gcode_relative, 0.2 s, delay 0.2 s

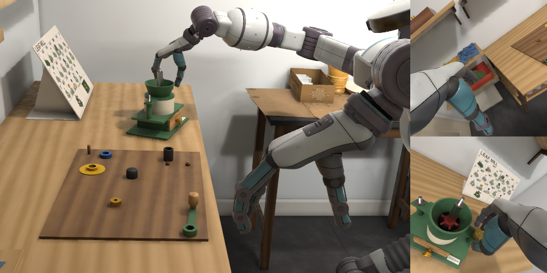R 753 -582 149, -1 -3 -100, 94 -33 0, 38, tips 22 29 153, 34 87 154, 9 87 155. L 546 602 289, 0 0 -100, -100 0 0, 119, tips 21 13 152, 30 -130 154, 6 -130 154. Base. Camera 714 1248 665, -5 -93 -37, -100 4 5

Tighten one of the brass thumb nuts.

T1 G91 G1 X1.2 Y-0.7 Z-1.1 A0.8 B1.9 C0.0 S40.7
